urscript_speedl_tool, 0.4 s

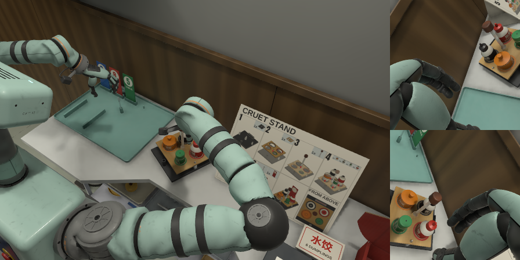R -16 673 597, -1 100 1, -2 -1 100, 32, tips 12 16 105, 17 61 105, 3 62 105. L -305 673 791, 0 100 0, -93 0 -36, 51, tips 12 -8 104, 18 -71 105, 3 -71 105. Base. Camera 1765, 0 74 68, 100 0 0

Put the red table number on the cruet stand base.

speedl(in_tool([0.006, 0.004, -0.001, 0.00, 0.00, 0.00]), a=5) # right
rq_move(152) # right
set_thumb([0.000, 0.000, 0.000]) # right
set_index([0.000, 0.000, 0.000]) # right
set_middle([0.000, 0.000, 0.000]) # right
speedl(in_tool([-0.005, 0.004, 0.001, 0.00, 0.01, 0.00]), a=5) # left
rq_move(94) # left
set_thumb([0.000, 0.000, 0.000]) # left
set_index([0.000, 0.000, 0.000]) # left
set_middle([0.000, 0.000, 0.000]) # left
set_base([-0.005, 0.172, 0.000])
